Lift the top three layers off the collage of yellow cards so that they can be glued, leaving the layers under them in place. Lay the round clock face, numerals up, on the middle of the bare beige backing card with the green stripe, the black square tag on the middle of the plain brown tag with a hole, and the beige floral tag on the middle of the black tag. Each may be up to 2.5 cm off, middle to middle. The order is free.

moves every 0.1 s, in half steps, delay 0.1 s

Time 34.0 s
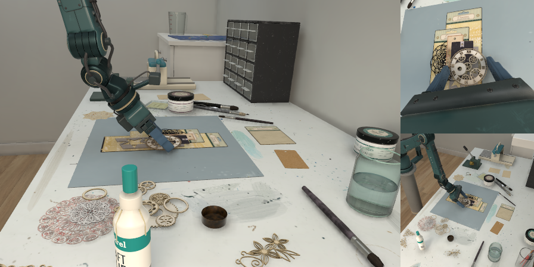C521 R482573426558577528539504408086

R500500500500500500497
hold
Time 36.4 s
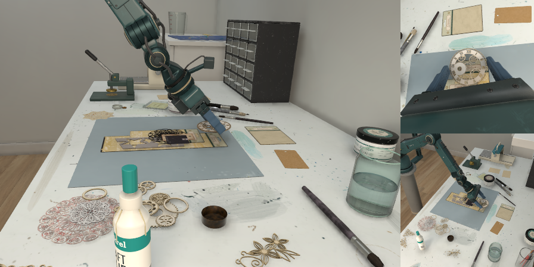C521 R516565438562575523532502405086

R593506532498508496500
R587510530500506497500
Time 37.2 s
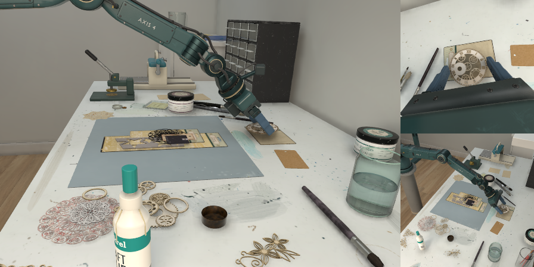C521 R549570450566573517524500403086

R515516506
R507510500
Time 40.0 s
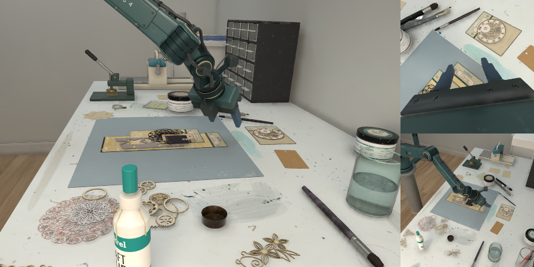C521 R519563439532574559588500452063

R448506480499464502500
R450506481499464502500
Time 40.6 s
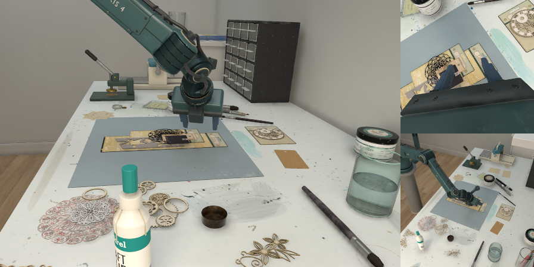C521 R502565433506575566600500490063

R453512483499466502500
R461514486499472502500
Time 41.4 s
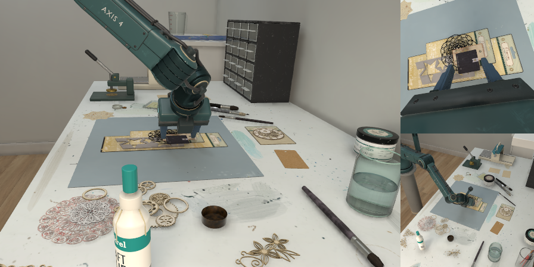C521 R490570428485576564598501521063

hold
R502506501
R502510501
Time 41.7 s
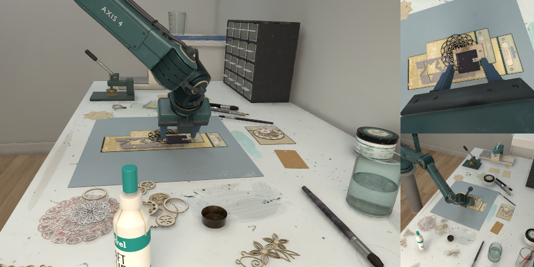C521 R490570428485576564598501521063

R502512501
R502512501
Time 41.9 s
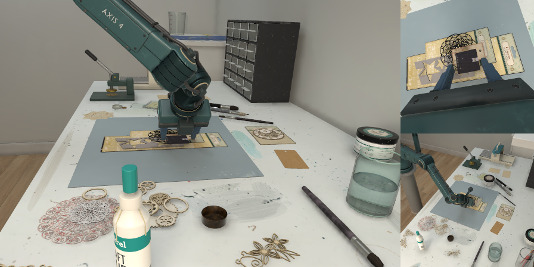C521 R490571428485576564598501521063

R500510500
R500508500
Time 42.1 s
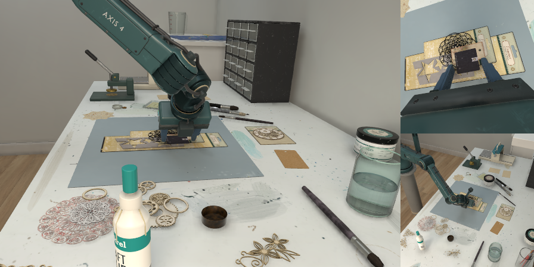C521 R490572428485576564598501521063

hold
hold
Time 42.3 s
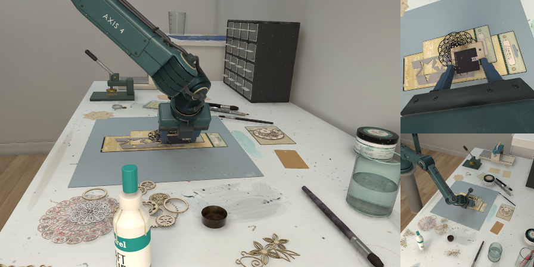C521 R490573428485576564598501521063

hold
R500500500501500498497
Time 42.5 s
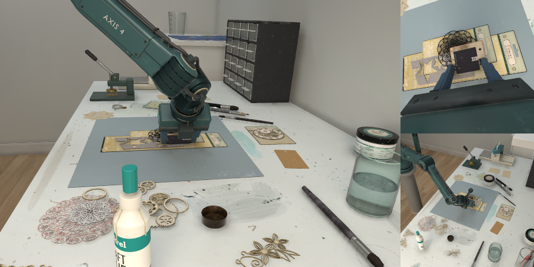C521 R490573428485576564598501521063

R500500500501500498496
hold
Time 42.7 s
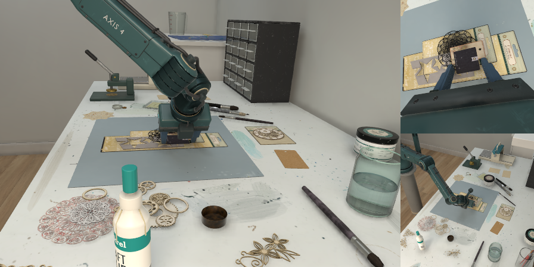C521 R490573428485575564598501521063

R500502500500500500497
hold
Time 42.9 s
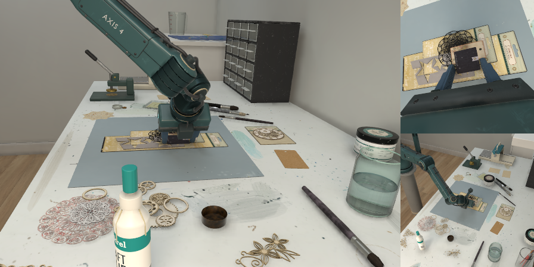C521 R490573428486575564598501521059

R500502500500500500497
R500500500
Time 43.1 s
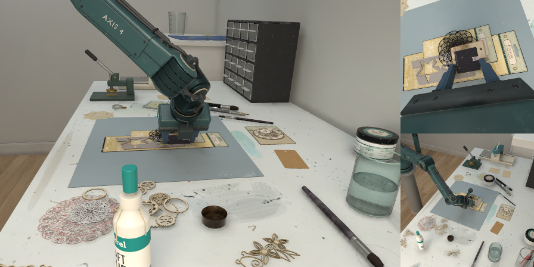C521 R490573428486575564598501521057

R500496500
R500490500
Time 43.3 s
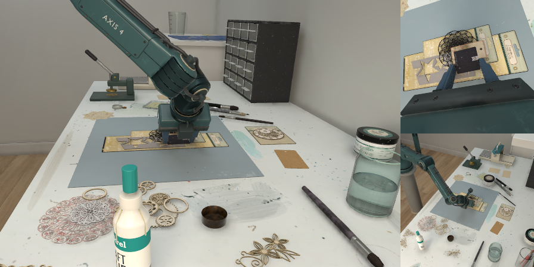C521 R490573428486575564598501521055

R502484501
R500478500
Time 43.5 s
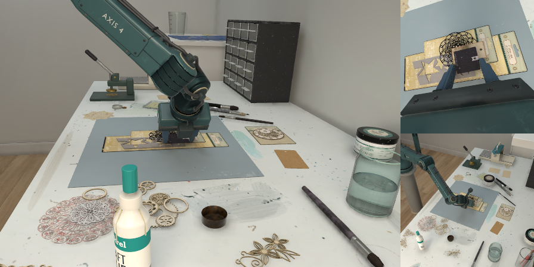C521 R490572428486575564598501521055

R500476500
R500480500
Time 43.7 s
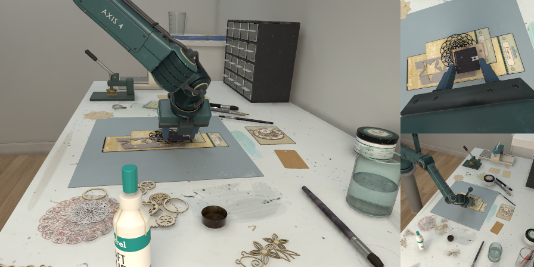C521 R490570428486575564598501521055

R500490500
R500496500
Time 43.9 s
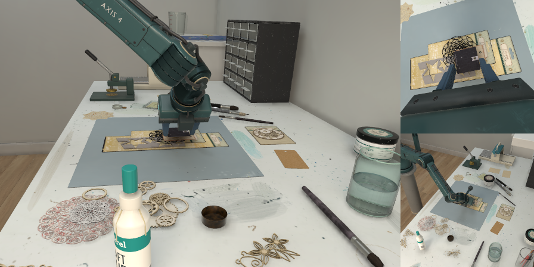C521 R490567428486575564598501521055

hold
hold
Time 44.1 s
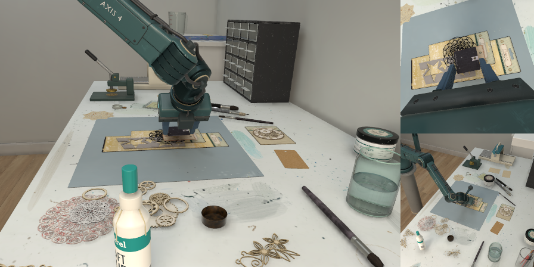C521 R490567428486575564598501521055

R506496499500504500500
R512494497499510502500
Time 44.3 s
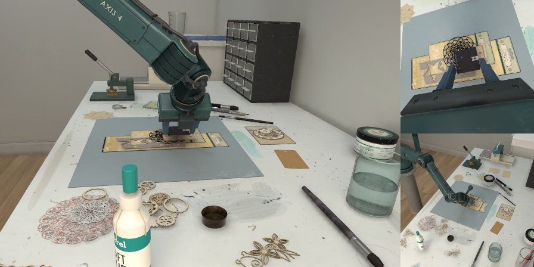C521 R490567428486575564598501521055

R522492494497520500500
R533492492498528499500
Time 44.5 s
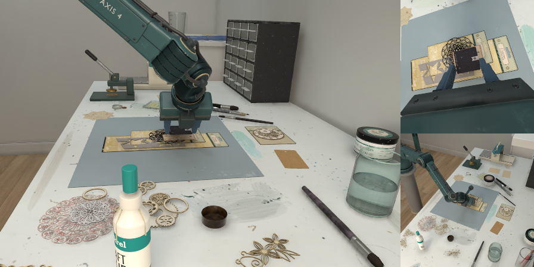C521 R492566428489576564599501516055

R541494490497534498500
R545498488496538499500
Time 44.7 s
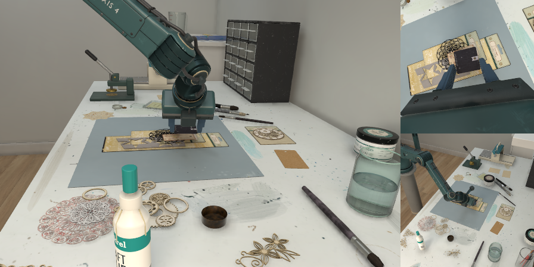C521 R496565427496576565600501505055

R545498488496538499500
R545498488497538500500
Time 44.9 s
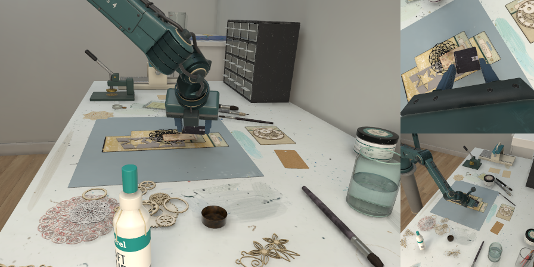C521 R501565425506577563600501490055

R545498488497538500500
R547500487497538500500
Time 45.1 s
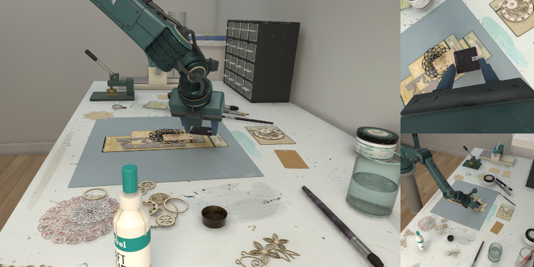C521 R506565424514578561597501476055

R547500487496538502500
R547500487496538502500
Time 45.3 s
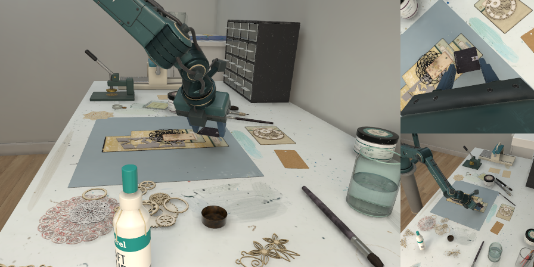C521 R510565423522579558593501463055

R547502487496538499500
R547504487497538500500
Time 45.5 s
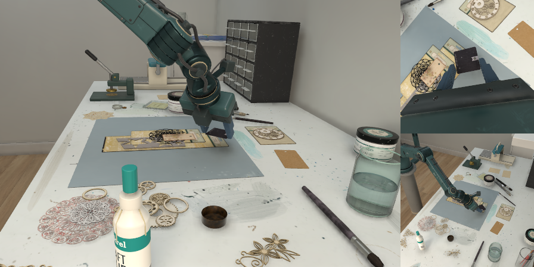C521 R515565421529580553587501450055

R545502488496538502500
R545502486496540502500
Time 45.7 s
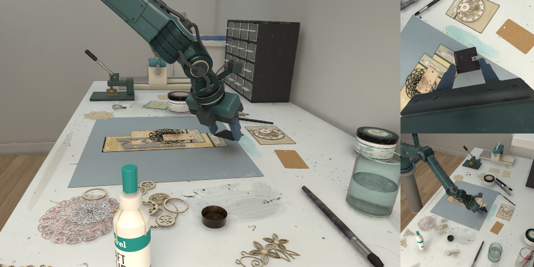C521 R520565420536580548579501439055

R545504486497538500500
R545504486497538500500
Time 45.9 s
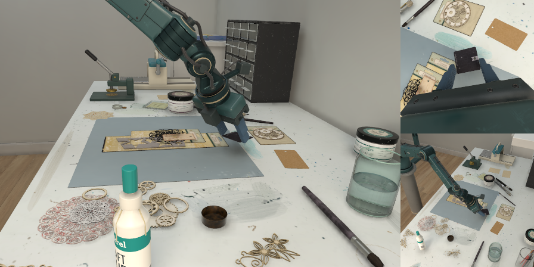C521 R525565419542581541569501428055

R544506487498538503500
R545506488498538503500
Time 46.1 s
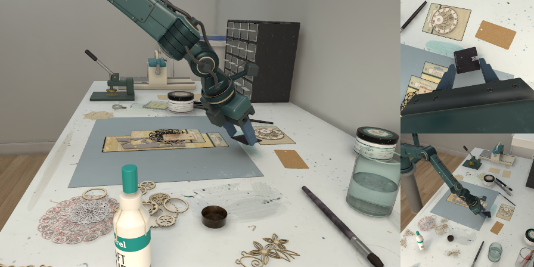C521 R530566417547582534558500419055

R545508486498538503500
R543508484498538503500
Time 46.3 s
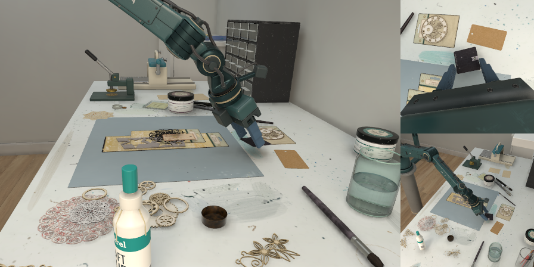C521 R535567416550583526546501411055

R543510484499538502500
R542512486499536502500
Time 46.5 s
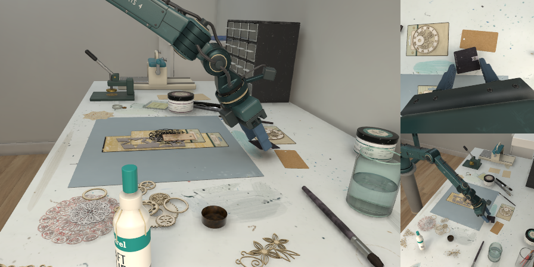C521 R540568414552583519533501406055

R538512488499532502500
R534514490499530502500
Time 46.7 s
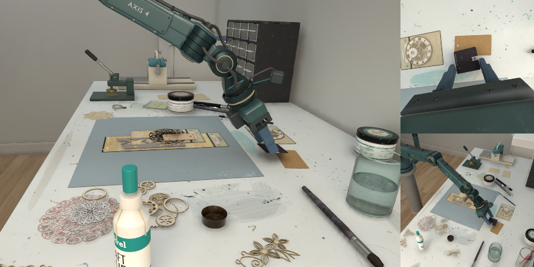C521 R544569413553584512521500402055

R527516493499524502500
R520516492499518502500
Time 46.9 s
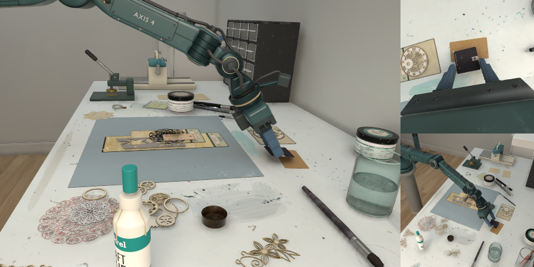C521 R547571412553584506511500401055

R512516494499512502500
R506514499500506500500
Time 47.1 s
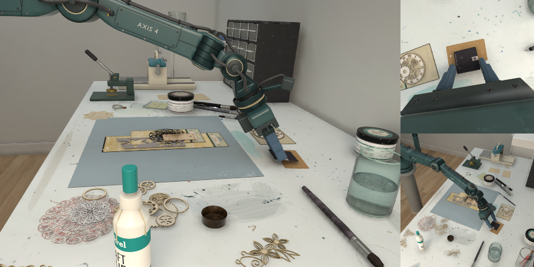C521 R549572411553585503505500400055

R503508500
hold
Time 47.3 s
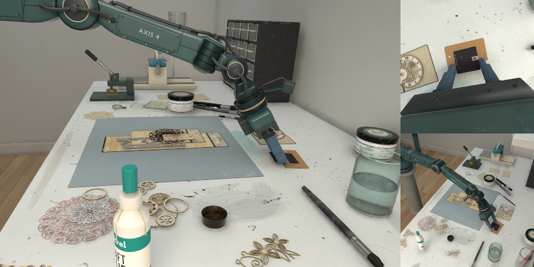C521 R550574411553585502503500400055

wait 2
R500500500500500500510
hold
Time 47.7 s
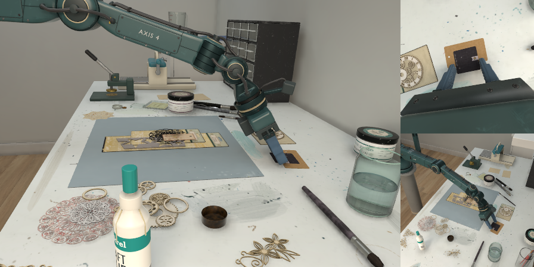C521 R550574411553585502503500400055

hold
hold
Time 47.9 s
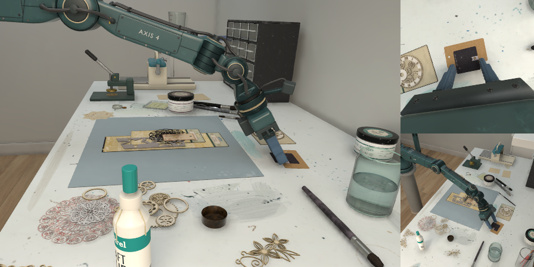C521 R550574411553585502503500400064

hold
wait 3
R498488503
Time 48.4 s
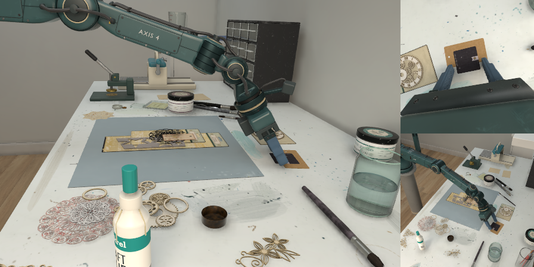C521 R550574411553585502503500400065

R494478505
R482470512500498497500
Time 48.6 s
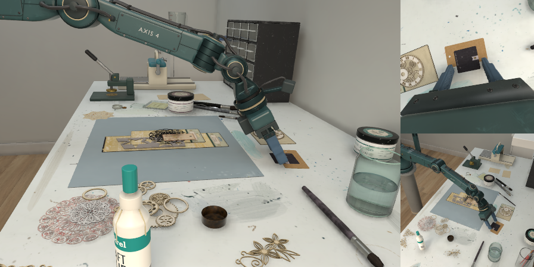C521 R549572411553585502503500400065

R467472518500496497500
R459472522500496497488
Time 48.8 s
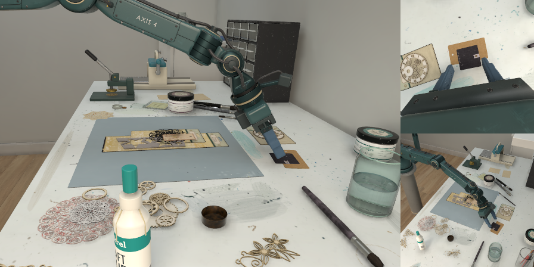C521 R547569413554584502504500400065

R451478527501494496500
R441482531501494496500
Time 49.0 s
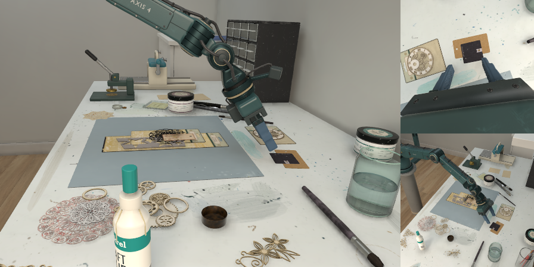C521 R542566415555583503506500400065

R430486538501492496500
R421492544500492493500
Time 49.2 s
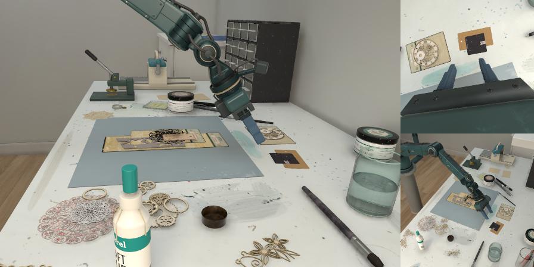C521 R536564419557582505508500400053

R414498547500492493500
R410502549502490494500
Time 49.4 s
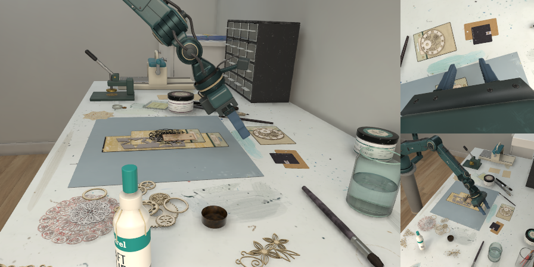C521 R527564423559580507511500401053

R412506547502490494500
R417512546500490493500
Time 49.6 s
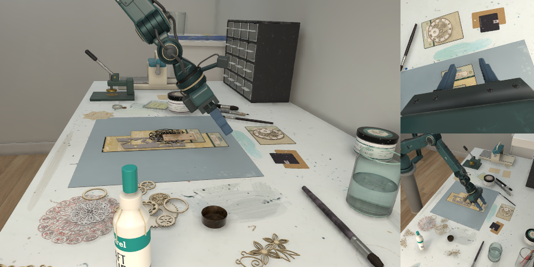C521 R517564429561579509515500401053

R422516543500492493500
R437518533501494496500
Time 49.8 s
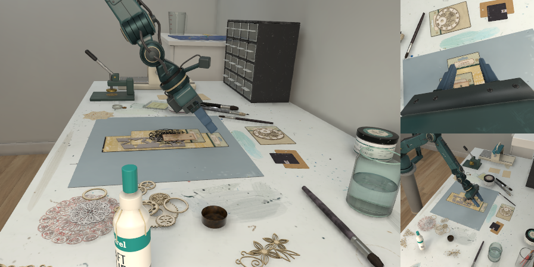C521 R508565433563577512518500402053

R455518524501496498500
R474518516501496498500
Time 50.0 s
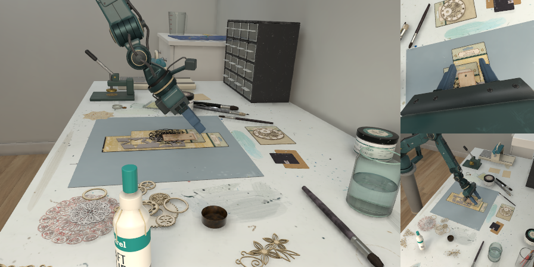C521 R502567437564576513520500402053

R487516508
hold
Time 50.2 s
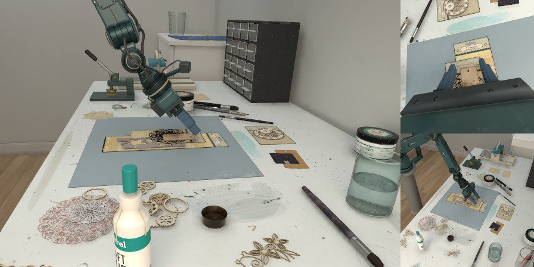C521 R500569438564575514522500402053

R499502502
hold
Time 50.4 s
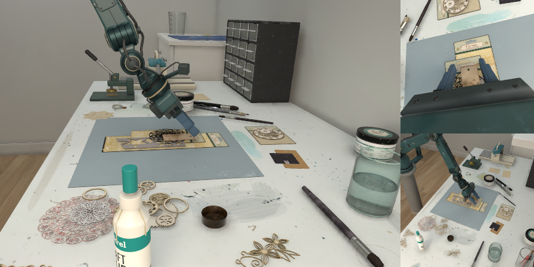C521 R500570438564575514522500402053

R500500500
R500502500
R500506500
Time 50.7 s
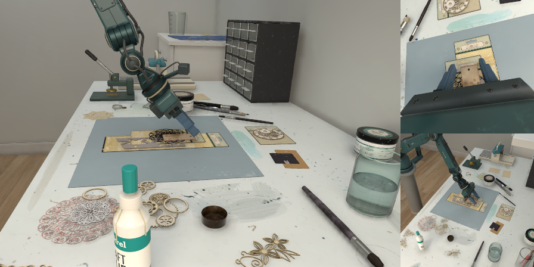C521 R500570438564575514522500402053

R503512500
R503514500
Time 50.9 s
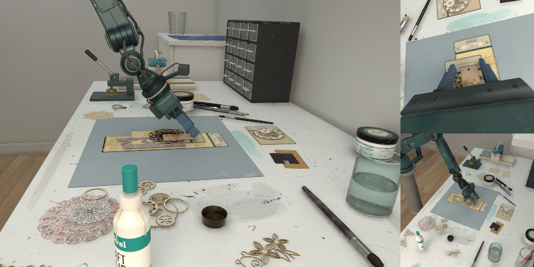C521 R500570438564575514522500402053

R500512500
R500508500
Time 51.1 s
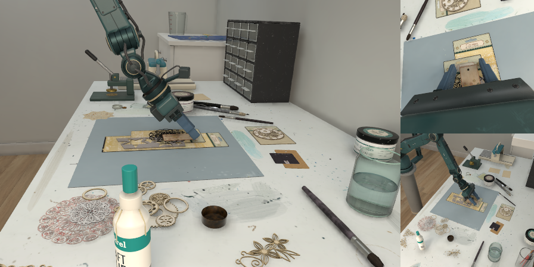C521 R500572438564575514522500402053

R500506500
hold
